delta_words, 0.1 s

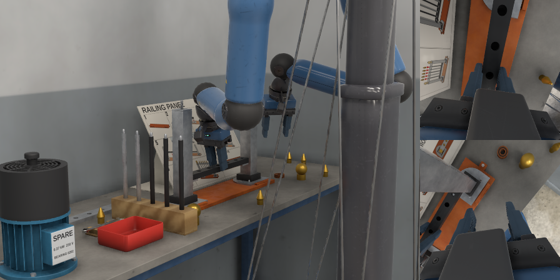R 200 301 1907, -6 93 37, 99 0 16, 56. L 22 389 1837, 15 97 21, 81 0 -59, 28. Base. Camera 483, 0 17 99, 100 1 0

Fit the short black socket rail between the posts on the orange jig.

R right 0 L right 1 down 2 near 1 tipaway 0 open 15 B500500500
